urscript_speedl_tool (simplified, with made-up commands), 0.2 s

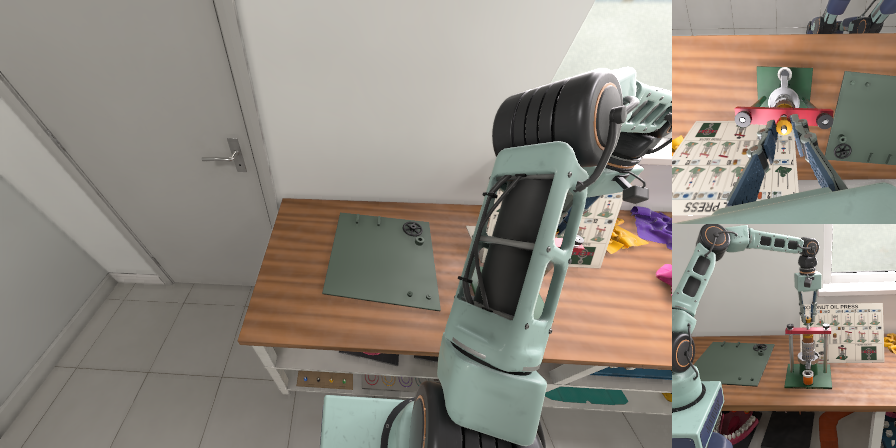R 544 455 442, 0 100 0, -98 0 -20, 26. Base. Camera 738, 0 71 70, 100 0 0

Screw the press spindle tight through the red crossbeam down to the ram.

speedl(in_tool([0.000, 0.000, 0.000, 0.00, 0.00, 1.15]), a=5)
rq_move(224)
set_base([0.000, 0.000, 0.00])
